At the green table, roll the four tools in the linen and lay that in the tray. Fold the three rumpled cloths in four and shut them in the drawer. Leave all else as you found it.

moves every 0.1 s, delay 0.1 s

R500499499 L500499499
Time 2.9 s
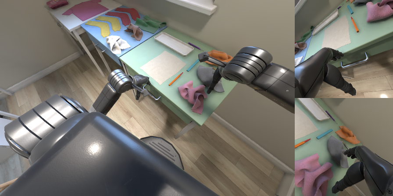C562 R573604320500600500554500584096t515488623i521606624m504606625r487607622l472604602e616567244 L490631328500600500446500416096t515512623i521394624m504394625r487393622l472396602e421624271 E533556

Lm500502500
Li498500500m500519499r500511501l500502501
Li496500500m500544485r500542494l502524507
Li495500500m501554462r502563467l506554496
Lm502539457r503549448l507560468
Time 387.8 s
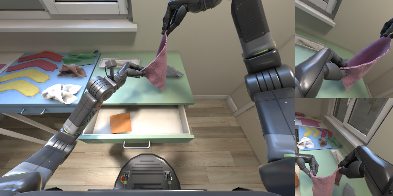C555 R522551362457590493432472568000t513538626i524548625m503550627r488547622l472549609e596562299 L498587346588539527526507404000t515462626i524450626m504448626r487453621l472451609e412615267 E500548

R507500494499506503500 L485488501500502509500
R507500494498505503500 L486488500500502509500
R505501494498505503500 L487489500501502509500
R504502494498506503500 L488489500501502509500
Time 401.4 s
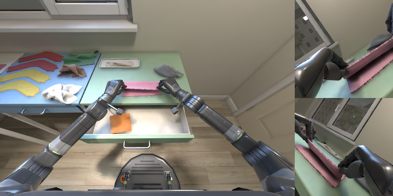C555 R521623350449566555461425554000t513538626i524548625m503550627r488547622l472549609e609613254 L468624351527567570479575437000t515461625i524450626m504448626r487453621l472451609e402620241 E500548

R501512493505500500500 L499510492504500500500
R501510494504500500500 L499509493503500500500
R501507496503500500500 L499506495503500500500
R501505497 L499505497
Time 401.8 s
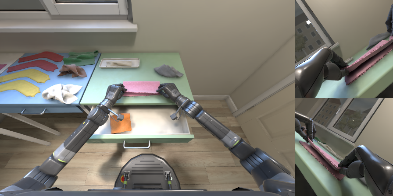C555 R521628348449563559461422549000t513538626i524548625m503550627r488547622l472549609e607616250 L468628349527563573479578441000t515461625i524450626m504448626r487453621l472451609e407624234 E500548

R500503498501500500500 L499502498
hold
hold
hold
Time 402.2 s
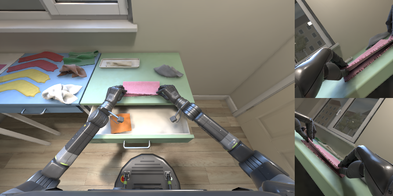C555 R521629347449562560461421548000t513538626i524548625m503550627r488547622l472549609e607617249 L468629348527562574479579442000t515461625i524450626m504448626r487453621l472451609e408625233 E500548

R501499502 L500499499
R501500503501500499500 L500500498
R501500503 L501501497501499500500
R500501502 Li496514494
R500499502500499500500t504519493i496493497m501495496r500502500l500502500 L501499499t502482493i496509496m500505497r500498500l500498500
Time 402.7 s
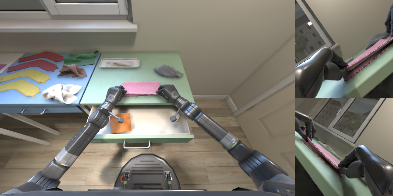C555 R521629348450562560460421547000t513538626i524548625m503550627r488547622l472549609e607617250 L468630347526561575480579442000t515461625i524450626m504448626r487453621l472451609e410626231 E500548

R499498502t503512496i497498499m501498497r500503500l500503500 L500497501t500490497i497504498m500502498r500496500l500496500
R499496502t502499499i498507500m501507499r500509500l500509500 L500497501t500502499i497494500m500495499r500492500l500491500
R499496502t503504499i499504501m501500499r500503500l500504500 L500496501t501499499i499499499m500500499r500495500l500495500
R499496501t503498499i498507499m501505499r500507500l500506500 L501496501t501505499i499495499m500495499r500492500l500493500
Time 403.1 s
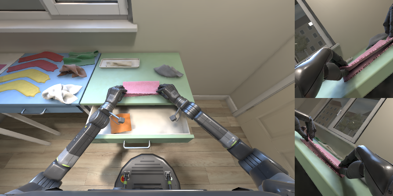C555 R521629349449562560460421547000t513538625i522553626m504554626r488553622l473555609e607616251 L468629347526561575480579442001t514461625i522445626m504445626r487447621l472445609e409626232 E500548

R499497501t503500499i499503498m501502499r500502500l500502500 L501496502t501503500i499497499m500498500r500497500l500497500
R499497500t502493499i499509498m500508499r500508500l500506500 Lt501509500i499492499m500493500r500493500l500493500
R499497500t500497500i500503500m500503500r500503500l500503500 L500498500t500503500i500497500m500497500r500497500l500497500
R501498498t499493500i500506501m500506500r500507500l500507500 L500498497t500506500i500495501m500494500r500493500l500493500
